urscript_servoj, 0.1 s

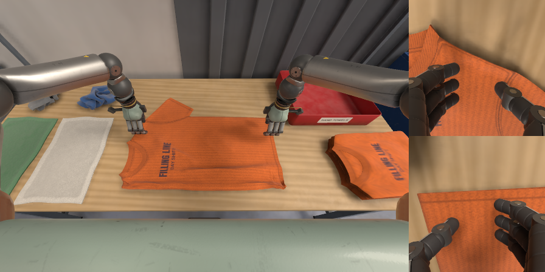R joints 86 42 -105 81 -71 -1 -51, 577 -301 852, 0 0 -100, -100 0 0, 47, tips 0 -33 145, 23 31 146, 0 31 146, -23 31 146. L joints 86 40 -107 79 -71 1 -50, 584 293 853, 0 -1 -100, 100 0 0, 47, tips 0 33 145, 23 -31 147, 0 -31 147, -23 -31 146. Torso joints 769. Base. Head 0 57. Camera 125 0 1481, 54 0 -84, 0 -100 0
servoj([1.4962, 0.7318, -1.8393, 1.4092, -1.2450, -0.0093, -0.8839]) # right
rq_move(161) # right
set_thumb([0.000, -0.033, 0.145]) # right
set_index([0.023, 0.031, 0.146]) # right
set_middle([0.000, 0.031, 0.146]) # right
set_ring([-0.023, 0.031, 0.146]) # right
servoj([1.5088, 0.7040, -1.8593, 1.3832, -1.2308, 0.0153, -0.8807]) # left
rq_move(161) # left
set_thumb([0.000, 0.033, 0.145]) # left
set_index([0.023, -0.031, 0.147]) # left
set_middle([0.000, -0.031, 0.147]) # left
set_ring([-0.023, -0.031, 0.146]) # left
set_torso([0.769])
set_base([0.000, 0.000, 0.0000])
set_head([0.0003, 0.9996])

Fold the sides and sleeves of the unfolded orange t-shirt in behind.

servoj([1.4887, 0.7294, -1.8410, 1.4035, -1.2376, -0.0122, -0.8868]) # right
rq_move(159) # right
set_middle([0.000, 0.032, 0.146]) # right
set_ring([-0.023, 0.032, 0.146]) # right
servoj([1.5021, 0.6985, -1.8606, 1.3738, -1.2245, 0.0138, -0.8839]) # left
rq_move(160) # left
set_middle([0.000, -0.032, 0.147]) # left
set_ring([-0.023, -0.032, 0.146]) # left
set_base([0.000, 0.000, 0.0004])
